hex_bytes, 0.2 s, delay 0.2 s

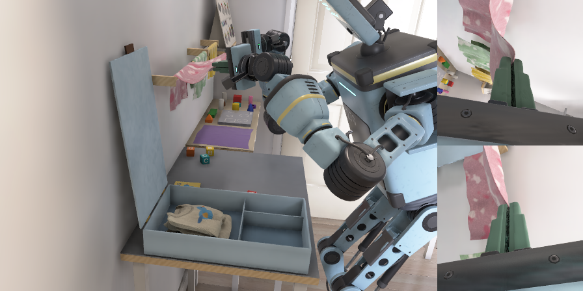R 43 197 1286, -82 14 -56, -19 -98 3, 2. L 4 203 1077, -63 15 76, -20 -98 3, 2. Base. Camera 648, 1 38 92, 100 -4 0

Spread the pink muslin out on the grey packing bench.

87D8E577C9157F78E1FFF77E8F377A90C800714FFF800800800
